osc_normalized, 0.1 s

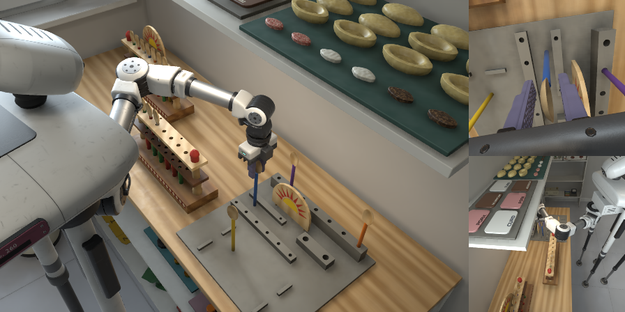R 663 -135 170, 0 0 -100, 99 -11 0, 29. Base. Camera -81 -675 1101, 55 47 -69, 65 -76 0

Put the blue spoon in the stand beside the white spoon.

[0.000, 0.000, 0.000, 0.000, 0.000, 0.000, 0.99, 0.000, 0.000, 0.000]
